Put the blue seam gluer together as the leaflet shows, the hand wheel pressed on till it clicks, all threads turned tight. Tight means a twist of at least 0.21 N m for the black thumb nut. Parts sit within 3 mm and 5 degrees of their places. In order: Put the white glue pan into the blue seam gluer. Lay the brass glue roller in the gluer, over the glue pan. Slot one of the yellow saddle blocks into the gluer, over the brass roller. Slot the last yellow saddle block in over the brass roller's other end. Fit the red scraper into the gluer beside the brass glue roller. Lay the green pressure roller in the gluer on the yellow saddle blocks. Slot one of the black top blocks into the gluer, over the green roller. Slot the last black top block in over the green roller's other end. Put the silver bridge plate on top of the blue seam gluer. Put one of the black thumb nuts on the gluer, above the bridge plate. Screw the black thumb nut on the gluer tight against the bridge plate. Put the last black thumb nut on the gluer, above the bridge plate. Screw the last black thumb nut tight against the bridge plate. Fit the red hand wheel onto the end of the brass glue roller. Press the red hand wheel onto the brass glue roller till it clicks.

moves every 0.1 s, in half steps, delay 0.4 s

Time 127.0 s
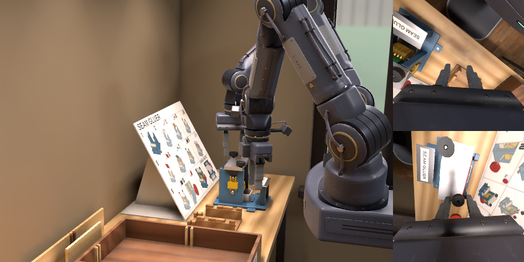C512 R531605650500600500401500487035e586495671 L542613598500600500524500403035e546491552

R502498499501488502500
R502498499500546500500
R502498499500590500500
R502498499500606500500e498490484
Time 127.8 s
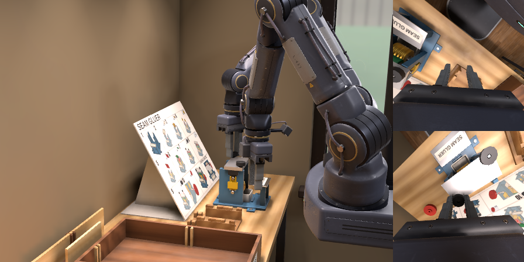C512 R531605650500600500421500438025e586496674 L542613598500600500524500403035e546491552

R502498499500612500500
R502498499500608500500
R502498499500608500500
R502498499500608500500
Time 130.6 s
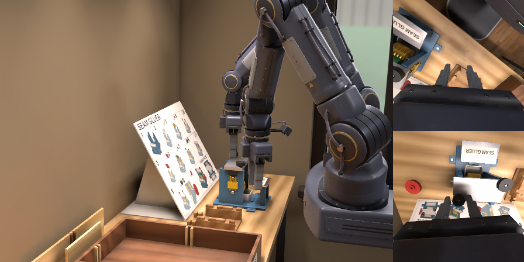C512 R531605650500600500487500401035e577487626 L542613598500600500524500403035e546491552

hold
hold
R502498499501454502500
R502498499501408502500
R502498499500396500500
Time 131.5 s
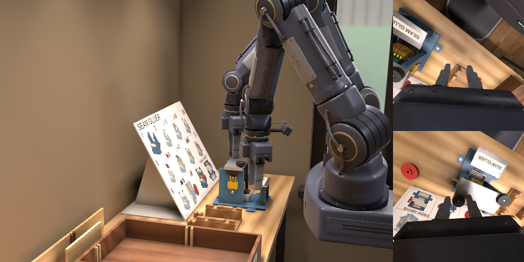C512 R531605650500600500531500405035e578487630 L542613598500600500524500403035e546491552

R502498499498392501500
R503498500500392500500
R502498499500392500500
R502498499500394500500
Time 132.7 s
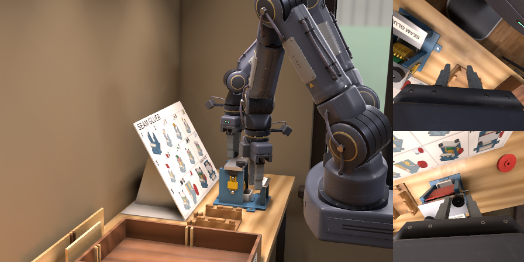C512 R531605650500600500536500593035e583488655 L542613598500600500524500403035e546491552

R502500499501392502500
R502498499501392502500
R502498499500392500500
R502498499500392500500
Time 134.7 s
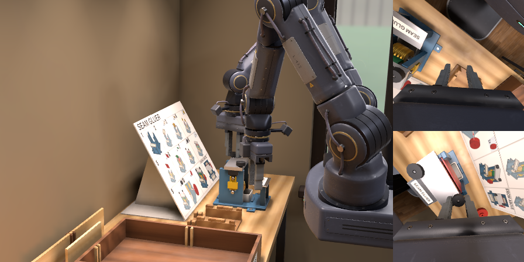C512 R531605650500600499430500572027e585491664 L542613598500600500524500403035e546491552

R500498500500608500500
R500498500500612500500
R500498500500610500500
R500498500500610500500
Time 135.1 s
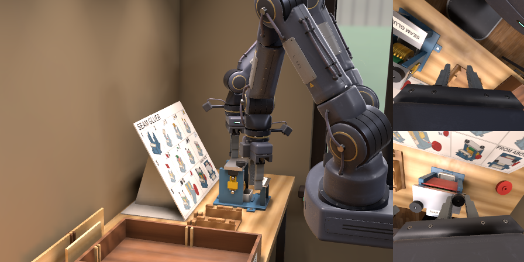C512 R531605650500600500505500600027e584489658 L542613598500600500524500403035e546491552

R500498500500610500500
R501498502500610500500
R501500502500608500500
R501500502500608500500
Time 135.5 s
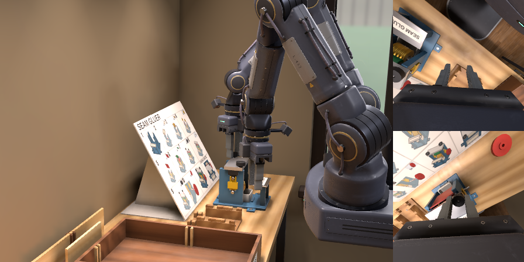C512 R531605649500600500578500563027e583488652 L542613598500600500524500403035e546491552

R501500502499608498500
R501500502499612498500
R503500500500610497500
R504500502500606497500e489504461
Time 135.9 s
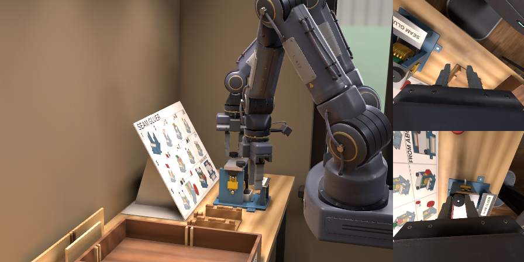C512 R531605649500600500599500485027e581487644 L542613598500600500524500403035e546491552

R503500500500610497500
R503500500499608498500
R504500499499602498510e480514438
R504500499500564500508
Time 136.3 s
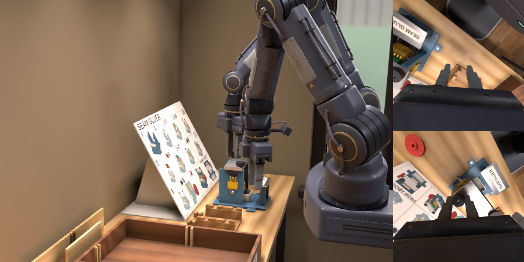C512 R531605650500600499554500416027e579487635 L542613598500600500524500403035e546491552

R504500499500522500500e489508471
R504500499499504498500
hold
hold
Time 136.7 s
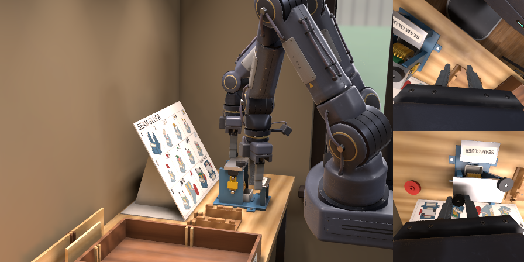C512 R531605650500600500481500402027e576488624 L542613598500600500524500403035e546491552

R502498499
hold
hold
hold
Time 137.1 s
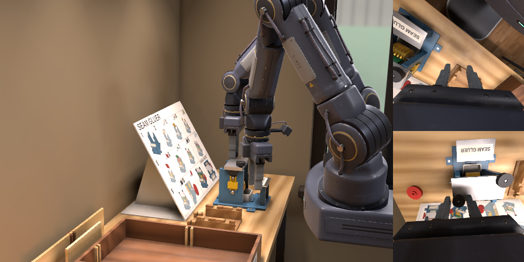C512 R531606650500600499476499403035e575489620 L542613598500600500524500403035e546491552

R502498499500454500500
R502498499501408502500
R501498502501394502500
R503500500500392500500
R502498499500394500500
R502498499500392500500
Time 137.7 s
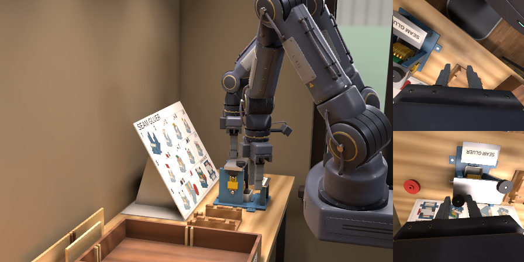C512 R531605650500600499500499400035e575489622 L542613598500600500524500403035e546491552

R502498499500394500500
R502498499498392501500
R502498499498394501500
R502498499501392502500
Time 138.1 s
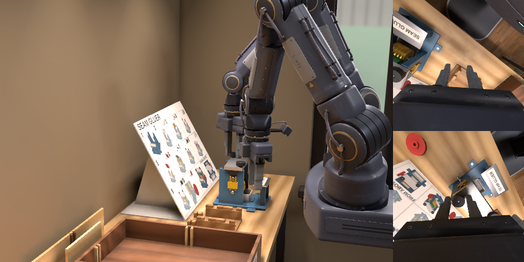C512 R531605650500600500573500432035e578487632 L542613598500600500524500403035e546491552

R502498499501394502500
R502498499500394500500
R503500500500392500500
R502500499500392500500
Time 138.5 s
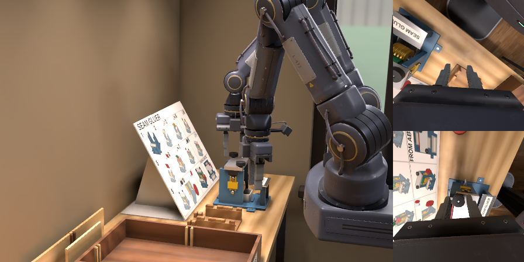C512 R531605650500600499600500507035e580486642 L542613598500600500524500403035e546491552

R502498499500392500500
R502498499500394500500
R502498499500392500500
R502498499500392500500
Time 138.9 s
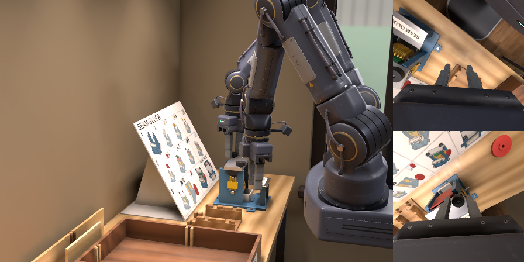C512 R531605650500600500563500578035e582487650 L542613598500600500524500403035e546491552

R502498499500392500500
R502498499500394500500
R502498499501394502500
R502498499500392503500
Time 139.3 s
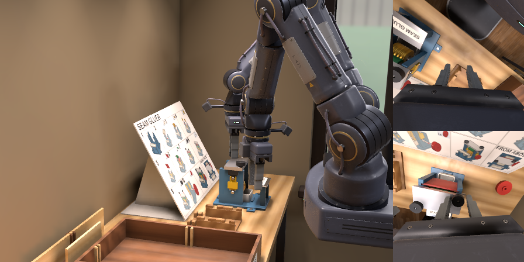C512 R531605650500600500485500599035e583489657 L542613598500600500524500403035e546491552

R502500499500392500500
R502500499500394500465
R500498497500394500500
R503498498500402500500
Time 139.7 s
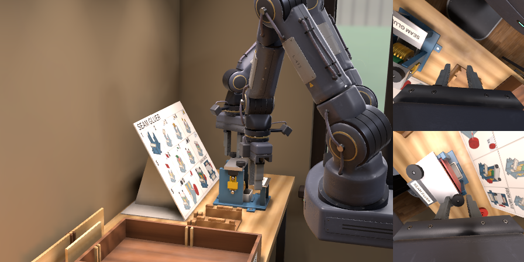C512 R531605650500600500417500556035e584490663 L542613598500600500524500403035e546491552

R502498499500440500500
R502500499500488500500
R502500499500544500500
R502500499500588500500
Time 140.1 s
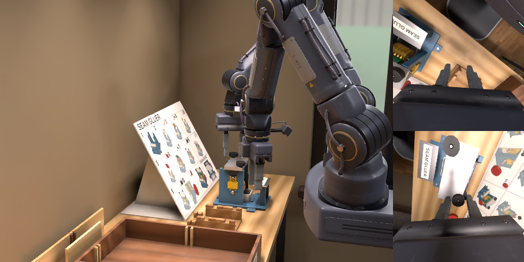C512 R531605650500600500402500480035e585493668 L542613598500600500524500403035e546491552

R502500499500608500500
R502500499500610500500
R502500499500610500500
R502500499500610500500
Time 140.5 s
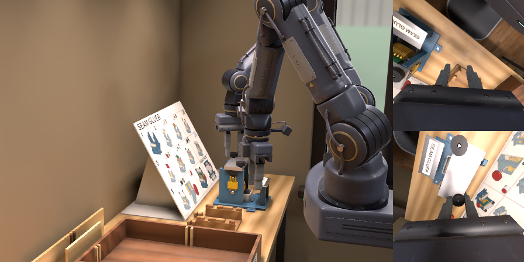C512 R531605650500600499401500486026e585493669 L542613598500600500524500403035e546491552

R502500499499612498500
R502500499499610498500
R500500500500608497500
R500500500500608497500
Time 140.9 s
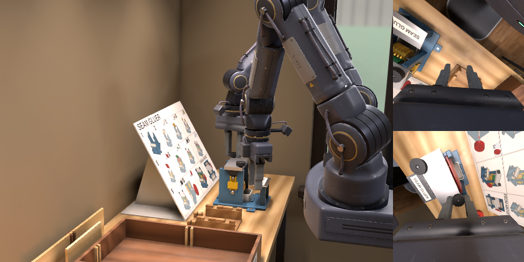C512 R531605650500600499423500564026e585491664 L542613598500600500524500403035e546491552

R500500500500610500500
R500500500500610500500
R500500500500608500500
R500500500500608500500
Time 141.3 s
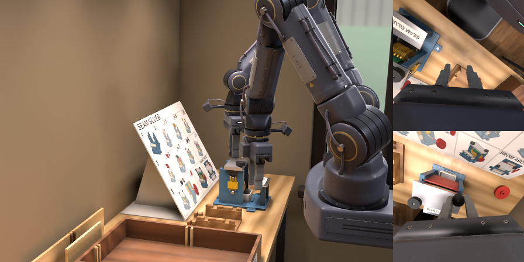C512 R531605650500600500496500600026e583489658 L542613598500600500524500403035e546491552

R500500500500610500500
R501500502500610500500
R501500502500610500500
R501500502502610499500
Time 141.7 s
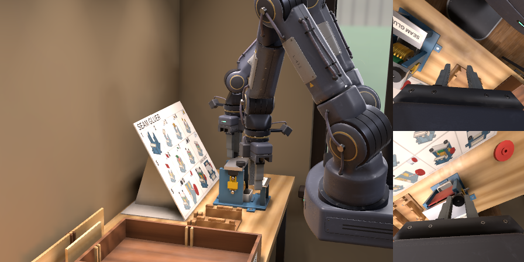C512 R531605650500600499571500571026e582487651 L542613598500600500524500403035e546491552

R501500502502608499500
R501500502502612499500
R503500500502612499500
R503500500502608499500
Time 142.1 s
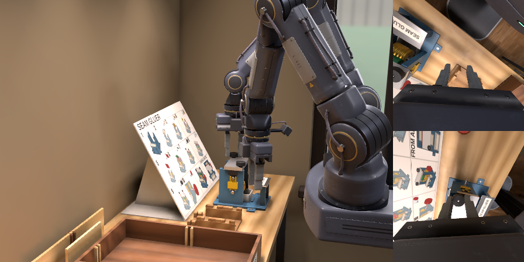C512 R531605650500600499600500495026e581486644 L542613598500600500524500403035e546491552

R503500500502610499500
R503500500499608498500
R503500500499610498500
R503500500500602497510e480522433
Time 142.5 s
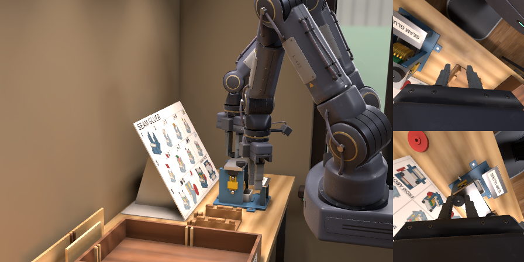C512 R531605650500600499563500422026e579486634 L542613598500600500524500403035e546491552

R503500500502564499509e482520444
R503500500500522500500e488512469
hold
hold
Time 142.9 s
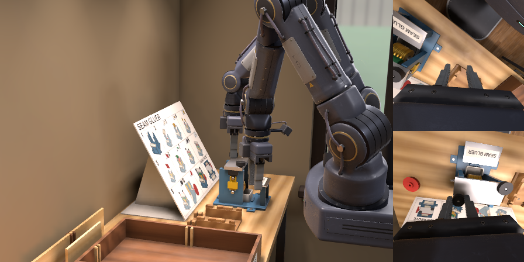C512 R531605650500600499484499401026e576488623 L542613598500600500524500403035e546491552

hold
hold
hold
R502498499500456500500
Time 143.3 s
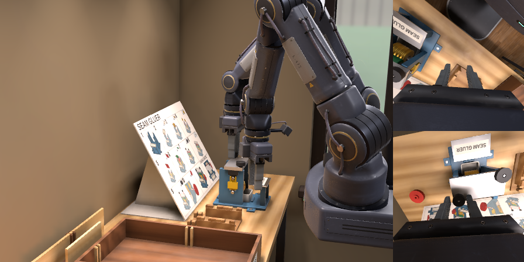C512 R531605650500600499466499406035e574491615 L542613598500600500524500403035e546491552

R502498499500410500500
R502498499501394502500
R502500499501396502500
R502500499500394500500
R502498499500394500500
R502498499500394500500
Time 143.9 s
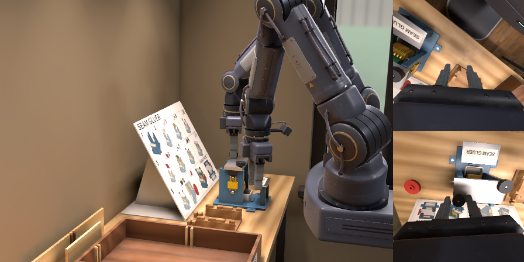C512 R531605650500600499500499400035e575490620 L542613598500600500524500403035e546491552

R502498499500394500500
R502498499498396501500
R502498499498394501500
R503498500500394500500
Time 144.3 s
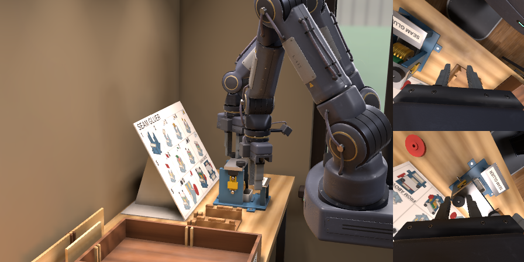C512 R531606650500600500571500430035e578487630 L542613598500600500524500403035e546491552

R502498499500396500500
R502500499500396500500
R502500499501394502500
R502498499501394502500
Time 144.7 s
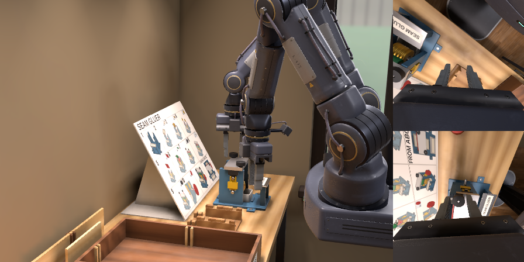C512 R531606650500600499600500504035e580486640 L542613598500600500524500403035e546491552

R502498499500392500500
R502498499500394500500
R502498499500396500500
R502500499500396500500
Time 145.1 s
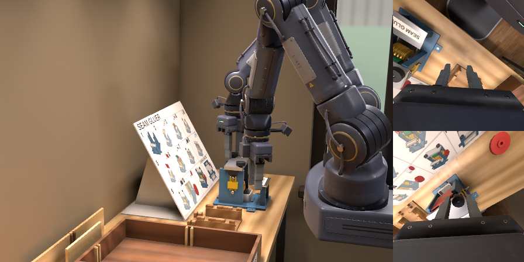C512 R531606650500600500567500574035e582487648 L542613598500600500524500403035e546491552

R502500499500394500500
R502498499500396500500
R502498499500394500500
R502498499500394500500
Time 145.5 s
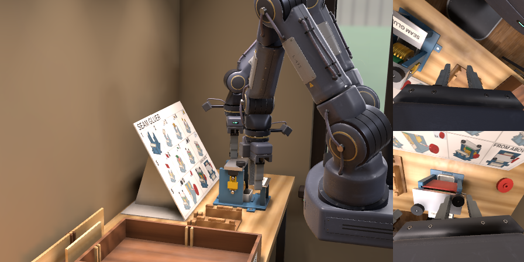C512 R531605650500600500492500600035e583488655 L542613598500600500524500403035e546491552

R502498499498394501465
R502500499498394501500
R502500499501402502500
R502498499501440502500
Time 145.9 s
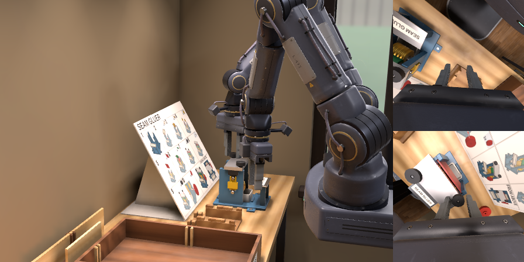C512 R531605650500600500423501564035e584490661 L542613598500600500524500403035e546491552

R500498497500488500500
R502498499500542500500
R502498499500584500500
R500498497500604500500
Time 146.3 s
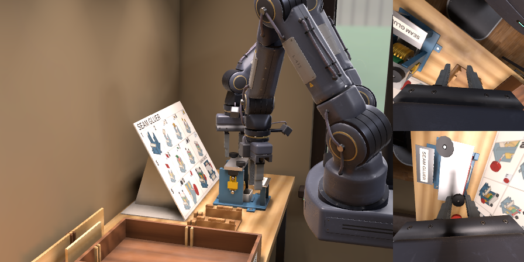C512 R531606650500600499400500491027e585492667 L542613598500600500524500403035e546491552

R500498497500606500500
R500498497500606500500
R500498497500606500500
R500498497500608500500
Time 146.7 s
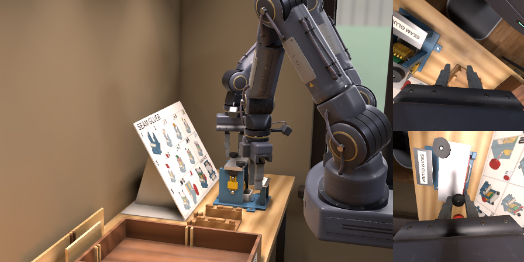C512 R531606650500600499401500515026e584492665 L542613598500600500524500403035e546491552

R499498498500604500500
R500498500499606498500
R500498500499606498500
R500498500500608500500
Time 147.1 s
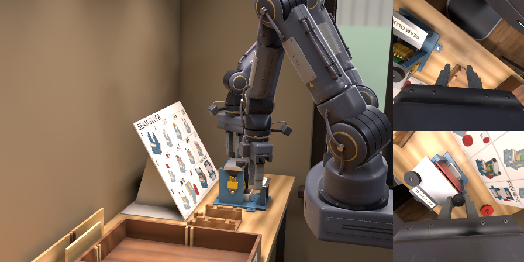C512 R531606650500600500443500582026e584489660 L542613598500600500524500403035e546491552

R500498500500606500500
R500498500500606500500
R500498500500606500500
R500498500500606500500
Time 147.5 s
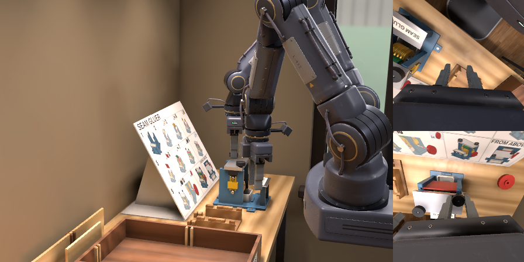C512 R531606650500600499519500598026e583488654 L542613598500600500524500403035e546491552

R501498502500604500500
R501498502500608500500
R501498502502608499500
R501500502500606497500
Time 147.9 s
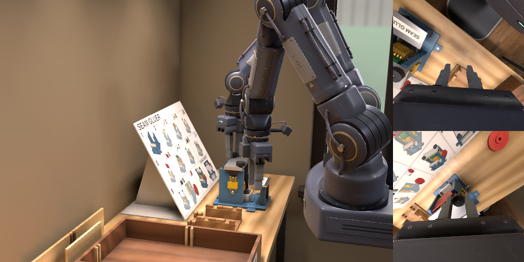C512 R531606649500600499585501553026e581487646 L542613598500600500524500403035e546491552

R501500502499606498500
R501500502499606498500
R503500500500604497500
R503500500500606497500
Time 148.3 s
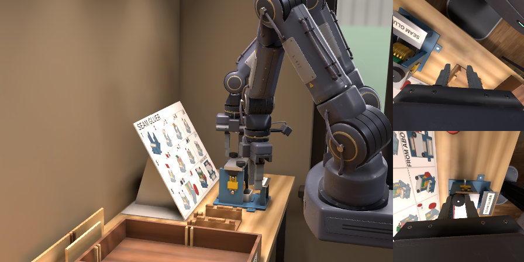C512 R531606649499600500597500476026e579486638 L542613598500600500524500403035e546491552

R503500500500602500500
R503500500500564500500
hold
hold
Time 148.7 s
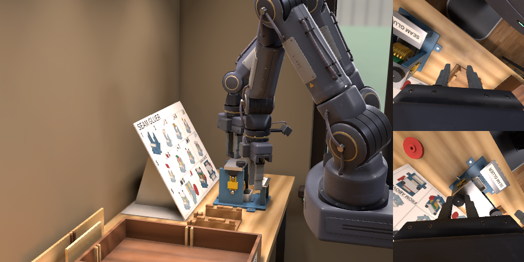C512 R531606650500600499551500414026e577487628 L542613598500600500524500403035e546491552

hold
R503500500500526500500
R503500500500550500500
R502500499500556500500e488516459
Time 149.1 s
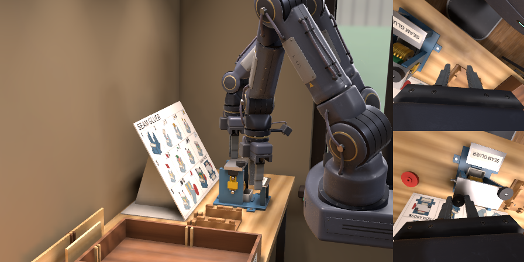C512 R531606650500600499505499400026e575489622 L542613598500600500524500403035e546491552

R502500499502554499500e485522447
R502498499502534499500e487518460
R502498499500516500500
hold
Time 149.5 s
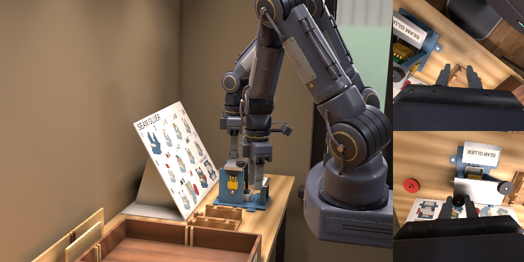C512 R531606650500600499487499401026e575490619 L542613598500600500524500403035e546491552

hold
R502498499500504500511
hold
hold
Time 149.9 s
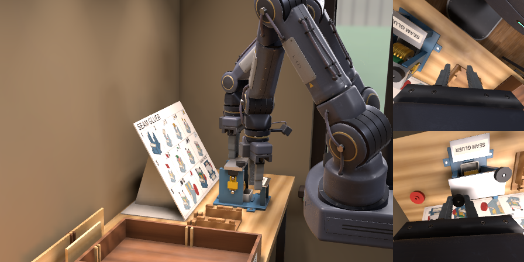C512 R531606650500600500464500407025e573493612 L542613598500600500524500403035e546491552

hold
hold
R503500500
R503492500
R503476500e512496489
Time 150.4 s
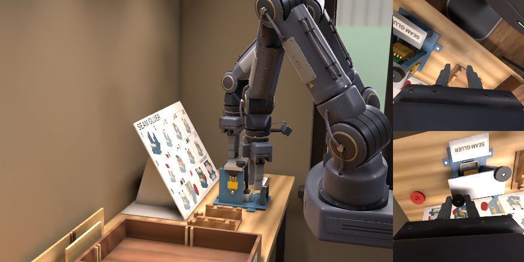C512 R531606650500600499463500407036e573493612 L542613598500600500524500403035e546491552

R510462503500490500536e523488491
R523454511500474500500e539476507
R538466519500458500500
R549494524500446500500
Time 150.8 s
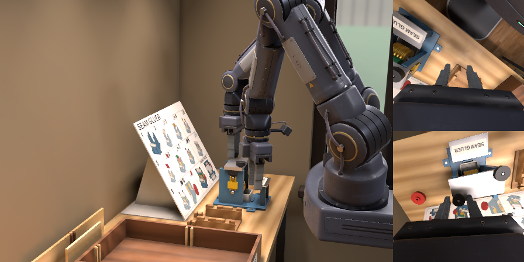C512 R531605650500600499462500408036e573492612 L542613598500600500524500403035e546491552

R552514529500438500500
R552526529500438500500
R551530530500436500500
R542530531501436502500
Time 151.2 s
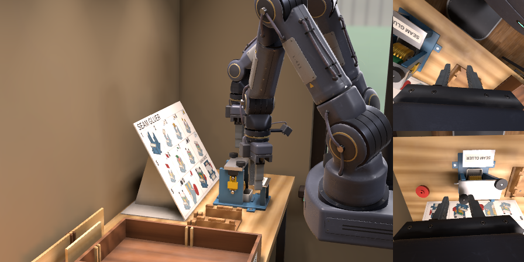C512 R537597653500600500485500401050e581488613 L542613598500600500524500403035e546491552

R534530534501436502500
R524530537500436500500
R512530538500436500500
R502528540502436499500
